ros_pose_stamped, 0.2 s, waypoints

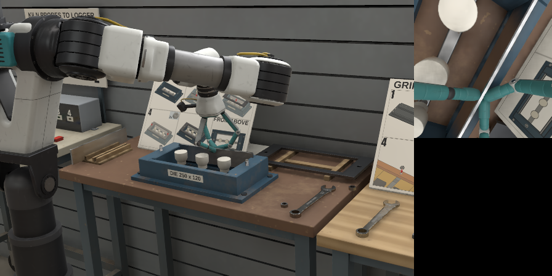R 553 -196 893, 16 1 -99, 98 -15 15, 2, tips 0 -10 166, 5 4 166, -3 4 167. Base. Camera -872 -963 1467, 83 47 -30, 47 -88 -6
pose: {position: {x: 0.5530, y: -0.1958, z: 0.8931}, orientation: {x: 0.755, y: 0.651, z: 0.062, w: 0.049}}
gripper: {position: 0.0019}
thumb: {thumb_x: 0.0000, thumb_y: -0.0102, thumb_z: 0.1664}
index: {index_x: 0.0054, index_y: 0.0040, index_z: 0.1663}
middle: {middle_x: -0.0033, middle_y: 0.0039, middle_z: 0.1667}
base: {forward: 0.0000, left: 0.0000, turn_left: 0.000}

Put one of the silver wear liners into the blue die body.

pose: {position: {x: 0.5532, y: -0.1960, z: 0.8934}, orientation: {x: 0.755, y: 0.651, z: 0.062, w: 0.048}}
gripper: {position: 0.0000}
thumb: {thumb_x: 0.0000, thumb_y: -0.0112, thumb_z: 0.1664}
index: {index_x: 0.0064, index_y: 0.0039, index_z: 0.1663}
middle: {middle_x: -0.0043, middle_y: 0.0039, middle_z: 0.1667}
base: {forward: 0.0001, left: -0.0001, turn_left: 0.000}
